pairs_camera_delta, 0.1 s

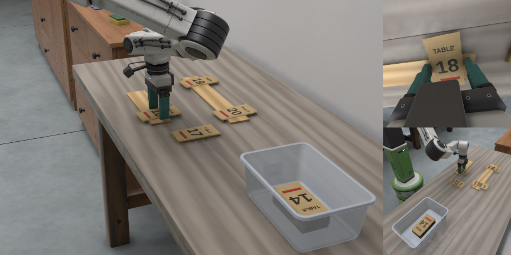R -101 -54 1655, 0 90 44, 43 39 -81, 75. Base. Camera 1498, 0 -90 -44

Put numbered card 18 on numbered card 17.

position x=+0 y=+0 z=+0 rotation rx=+0.0 ry=+0.0 rz=-0.1 grip=-1 | base forward=+0 left=+0 turn_left=+0.0
